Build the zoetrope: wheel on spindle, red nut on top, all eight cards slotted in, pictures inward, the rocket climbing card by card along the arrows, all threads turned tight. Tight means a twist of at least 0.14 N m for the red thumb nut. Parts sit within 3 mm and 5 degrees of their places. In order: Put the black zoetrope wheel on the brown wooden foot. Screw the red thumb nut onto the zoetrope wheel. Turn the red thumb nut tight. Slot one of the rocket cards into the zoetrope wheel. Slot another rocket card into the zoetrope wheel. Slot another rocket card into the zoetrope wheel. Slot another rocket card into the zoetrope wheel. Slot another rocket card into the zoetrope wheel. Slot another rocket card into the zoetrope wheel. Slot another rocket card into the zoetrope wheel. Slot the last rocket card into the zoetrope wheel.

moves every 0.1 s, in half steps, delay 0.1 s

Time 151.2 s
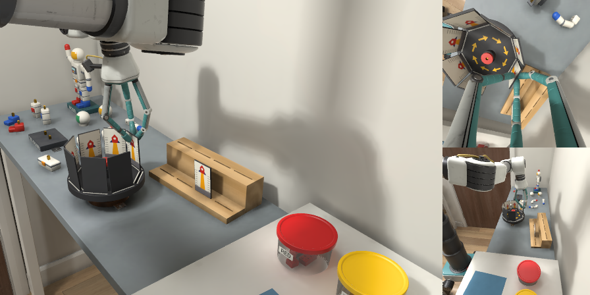C527 R450610486511599507575487565008t500488699i509505700m493505700e480524398

R592458457531494494500t500497500i505503500e597486397
R618474447532492492500e602492375
R632488442524492489500e587496380
R635496443514492487500e569492397
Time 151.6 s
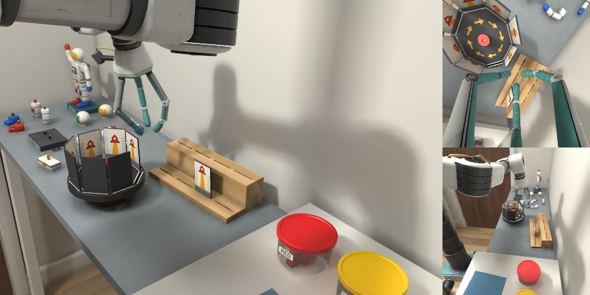C527 R461604482513597520573477565026t500480699i516510700m484510699e493522385

R629502450502492486500e548488422
R618512456495494485500e533490443
R593530467493496486500e518498467
R564548477493498490500e507514481
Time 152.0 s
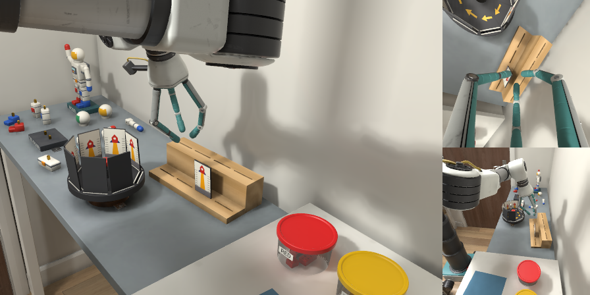C527 R485604473519595526567468567026t500481699i516510700m484510699e503520370

R535560486
R514558493
R504542498
hold
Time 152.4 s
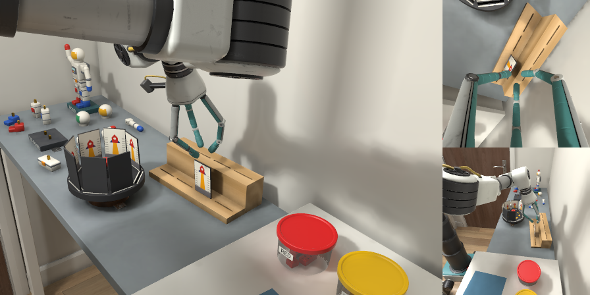C527 R491612471522595523566468568026t500481699i516510700m484510699e503523369

hold
hold
hold
R497498499
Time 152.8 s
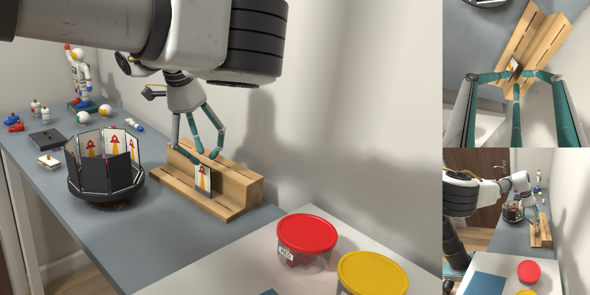C527 R491615471522595523566468568026t500481699i516510700m484510699e502525369

R497500499
R497508499
R500516500t500502500i497498500m501499500
R500528500t500505500i496497500m503497500
R497536499i496497500
R496536497t500505500i495497500m504498500
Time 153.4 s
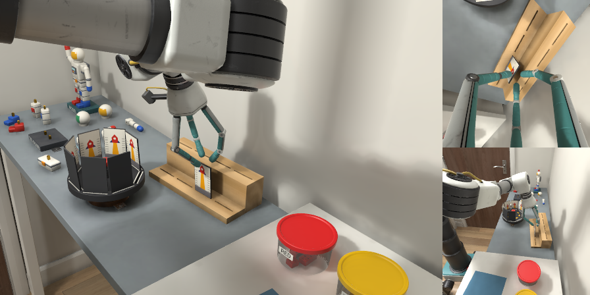C527 R492617471522595523566468568021t500483699i514508700m485509699e502526369

R496528497t500505500i495498500m504498500
Ri495498500m504498500
Rt500505500i495497500m504498500
Rt500505500i496497500m504498500
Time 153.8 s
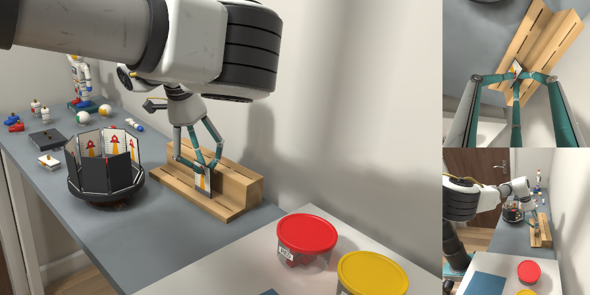C527 R492622470522595523566468568009t500489699i508505700m489506699e501529369

R496500500t500499500i495497500m504498500
Rt500499500m504497500
R496498500i496497499m504497500
R497492499m504497500
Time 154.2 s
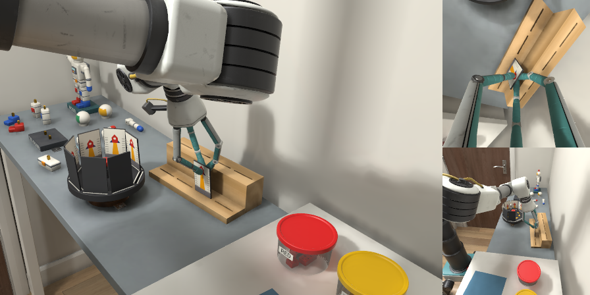C527 R492623470522595523566468568003t500489700i505504700m493504700e501529369

R496484500t500505498i494496497m505497498
R497472499t500511496i486491493m512493494e506480499
R496458500t500517493i479487489m519489490
R496448497i478487489m520489490
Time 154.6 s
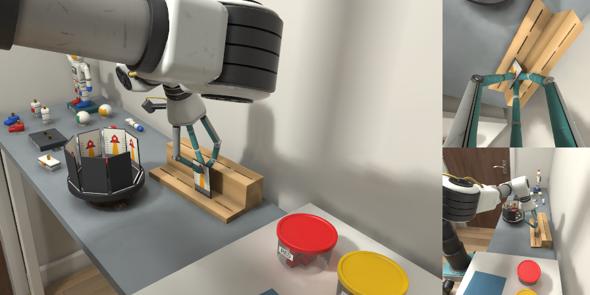C527 R491621470522595523566468568001t500490699i504503700m495503700e501528369

R496440497t500516494
R496444497
R495454498
R496470500
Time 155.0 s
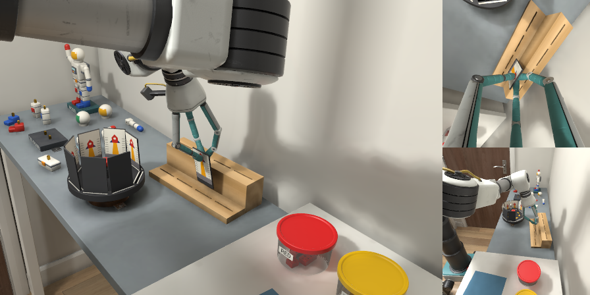C527 R491613470522595524566468568000t500492698i503502700m495502699e503524368

R496482500
hold
hold
hold
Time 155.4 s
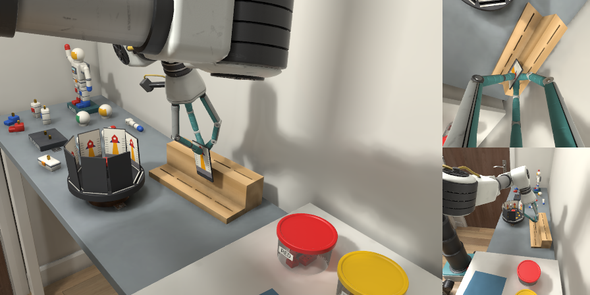C527 R491610470522595523566468568000t500492698i503502700m495502699e503522368

hold
R496476500500502500500
R489456501501506502500
R459444502507526510500e502482504
R421448502511548519500e495494513
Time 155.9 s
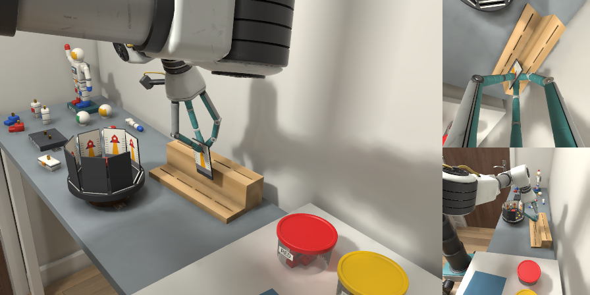C527 R491607470522595523567468567000t500492698i503502700m495502699e503521368

R385462503513572527500e483510530
R361478506507588530500
R355488511496594524500
R362496512482592517500
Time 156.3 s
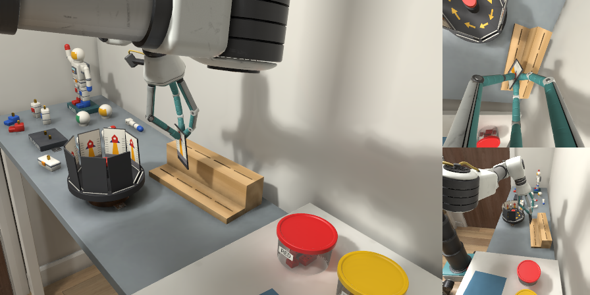C527 R477601470518596523587474542000t500492698i503502700m495502699e501521371

R384508512476578511500
R412520510477560507500
R446536503484538503500
R471542500
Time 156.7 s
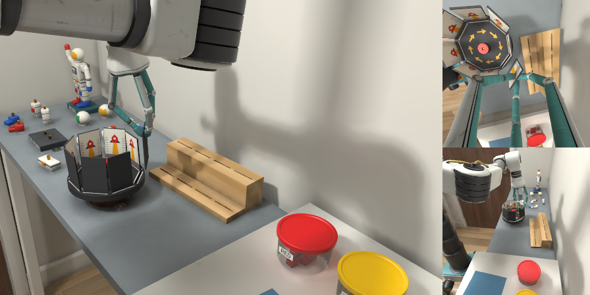C527 R458602471516599505599484502000t500492698i503502700m495502699e490526387

R488534499
R496520500
hold
hold
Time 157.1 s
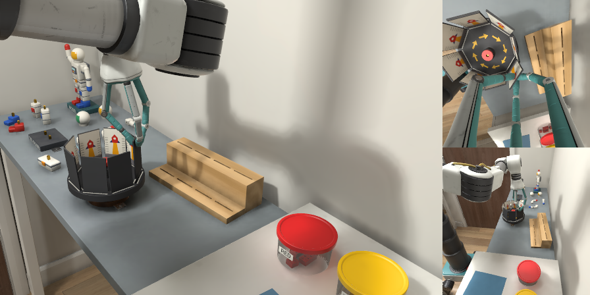C527 R455608471516599500599484494000t500492698i503502700m495502699e486529390

hold
R497498499
Re501494502
R497502499501500502500
R498504501
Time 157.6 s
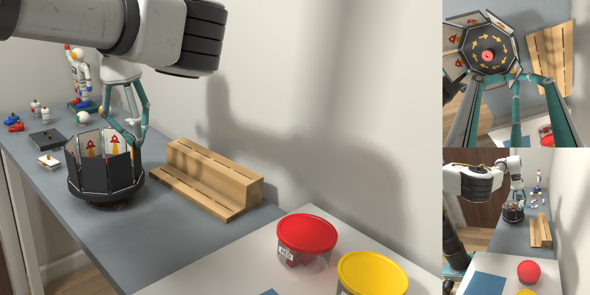C527 R455608471516599500599484494000t500492698i503502700m495502699e486529390

R497510499
R497512499
R497512499
R497512499
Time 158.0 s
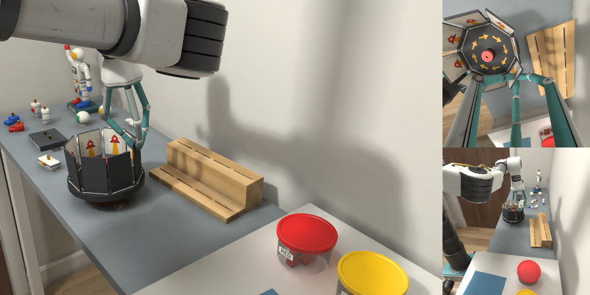C527 R455610471515599500599485494000t500492698i503502700m495502699e487529390

R497512499500502500500
R496512497500504500500
R497510499
R497508499
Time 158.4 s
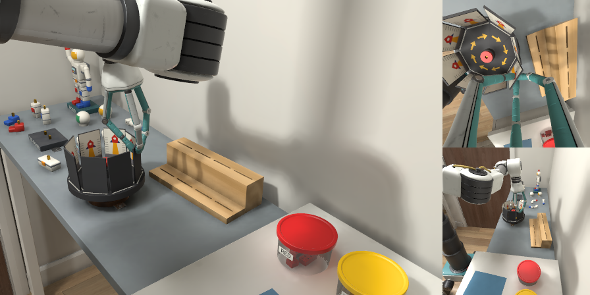C527 R455612471515599500599485493000t500492698i503502700m495502699e486531390

R497506499
hold
hold
Rt500511496i484490492m515492493
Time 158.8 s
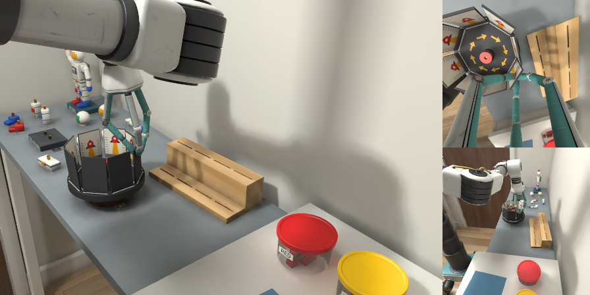C527 R455613471515599500599485492000t500492698i503502700m495503699e486531389

Rt500504499i494497498m505497498
Rt500499500i501500500m499500500
Rt500499500i501500500m499501500
Rt500498500i502500500m499501500
Rt500498500i502501500m498501500
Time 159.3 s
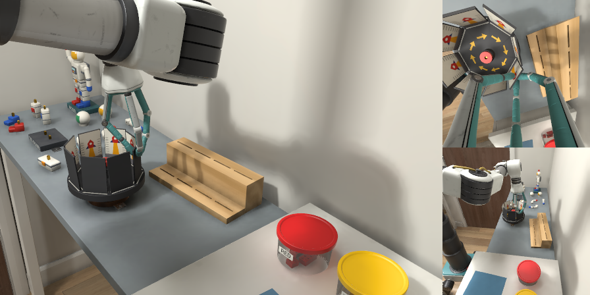C527 R455613471515599500599485492003t500490699i505504700m493504700e486532389

Rt500494500i506503500m494503500
Rt500488500i513507499m489506500
hold
Rt500496501
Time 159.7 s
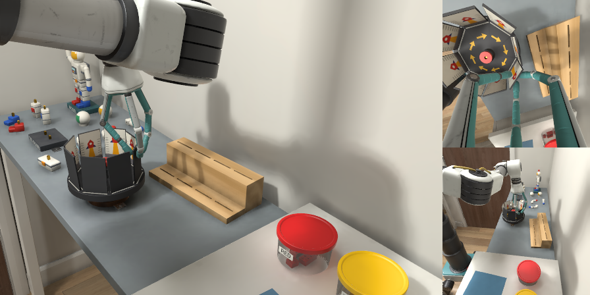C527 R455613471515599500599485492022t500480699i514508699m486508700e486532389

hold
R496496500m499501500
R496490500
R496472500
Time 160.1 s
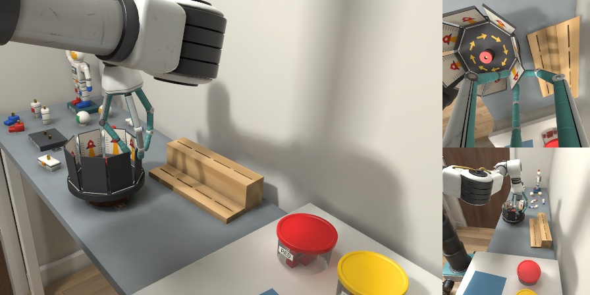C527 R455613471515599500599485492030t500479700i519511699m482511700e486532389

R500450500
R516422497506500499500e526460485
R540406492513500499500e546450465
R576416484523498498500
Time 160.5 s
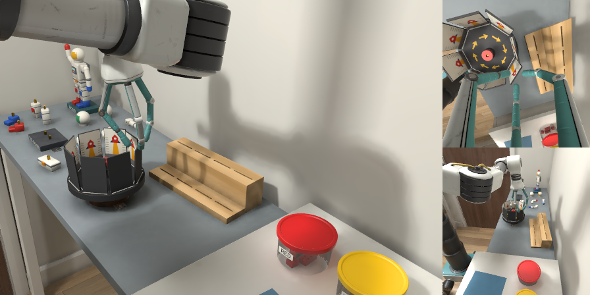C527 R456606471515599502599485492030t500479700i519511699m482511700e487529389

R609440478534498497500
R629464473540496497500
R633476473542496496500
R615482477536496496500
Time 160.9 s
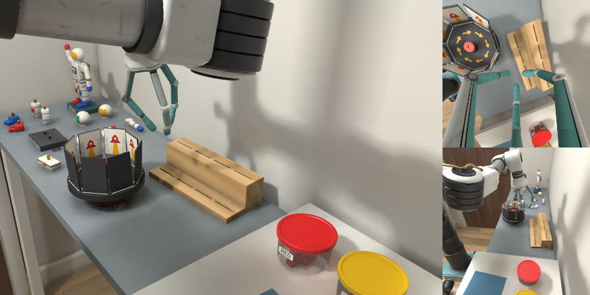C527 R472596469516597519599485491030t500479700i519511699m482511700e499524375

R589486483530498497500e540504402
R555490490e524498438
Re512500465
hold
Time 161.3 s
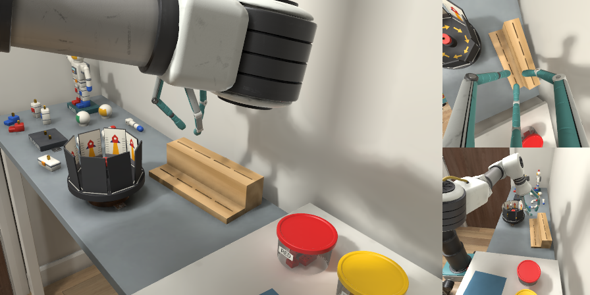C527 R486594467517593533598486490030t500479700i519511699m482511700e506526358

hold
hold
hold
hold
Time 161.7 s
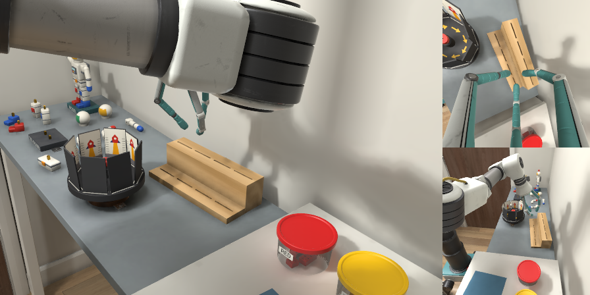C527 R487594467517593534598486490030t500479700i519511699m482511700e507526357

hold
hold
hold
hold
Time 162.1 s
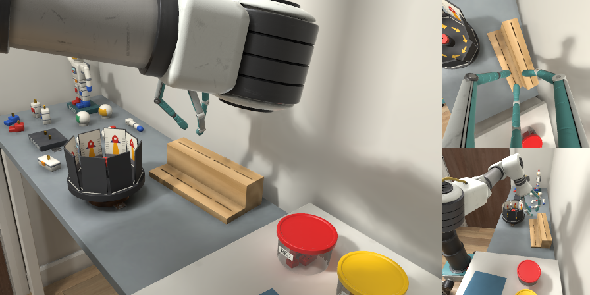C527 R487594467517593534598486490030t500479700i519511699m482511700e507526357

hold
hold
hold
hold
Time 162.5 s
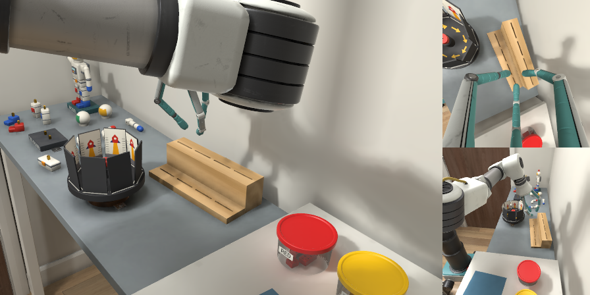C527 R487594467517593534598486490030t500479700i519511699m482511700e507526357

done
